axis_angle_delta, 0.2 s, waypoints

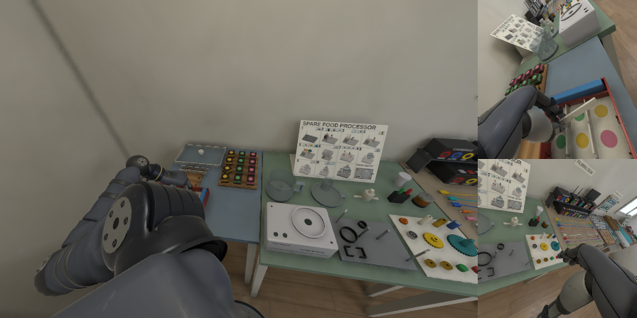R 541 -155 352, 0 0 -100, 100 0 0, 96, tips 15 -12 123, 21 106 124, 4 106 125, -13 107 122, -28 104 102. L 151 555 79, 6 -3 -100, -92 39 -7, 0, tips 15 -41 124, 23 -53 126, 6 -54 125, -10 -43 56, -22 -42 51. Base. Head 54 41. Camera 99 68 660, 44 61 -66, 81 -59 0

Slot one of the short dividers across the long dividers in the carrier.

right position: 0.0 0.0 0.0; thumb: 0.0 0.0 0.0
left position: -0.6 -0.8 -0.2; rotation: 0.00 0.00 -1.00 7.3; thumb: 0.2 -1.6 -0.7; index: -0.2 0.8 -0.3; middle: -0.1 0.8 -0.4; ring: 0.1 0.1 0.0; little: 0.1 0.1 0.0
base: 0.0 0.0 0.0
head: -0.8 0.0
